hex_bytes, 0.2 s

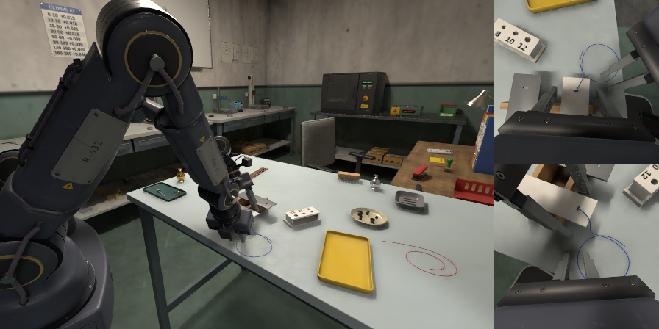R -36 410 588, 13 87 48, 96 0 -27, 24. L -11 382 670, 35 86 -36, -71 0 -71, 75. Base. Camera 425, -1 31 95, 100 2 0

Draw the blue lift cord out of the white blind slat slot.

800800800800800800FEE80080080080080080094F800800800
